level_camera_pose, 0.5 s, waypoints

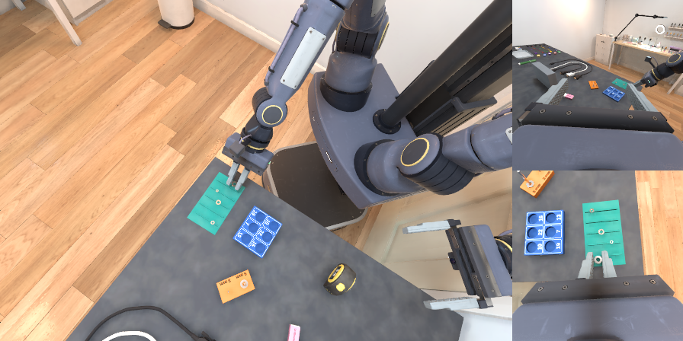R 15 630 223, -28 83 -48, -86 0 51, 15. L 337 434 15, -98 15 -9, -10 -1 100, 110. Camera 1444, 10 92 38, 99 -11 0
R504657306472583452414500551015 L584608254402515491490499600110

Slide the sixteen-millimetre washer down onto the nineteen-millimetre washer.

R504654303472583451413500549010
